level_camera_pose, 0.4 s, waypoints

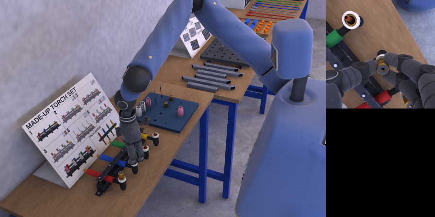R -161 912 975, 0 100 0, 42 0 -91, 7, tips 0 -16 176, 15 14 178, -15 14 177. Base. Camera 998, -3 58 81, 100 5 0
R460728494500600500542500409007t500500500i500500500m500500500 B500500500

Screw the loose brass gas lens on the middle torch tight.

R460728494500600500470500404000t500511495i500490496m500494498 B500501500
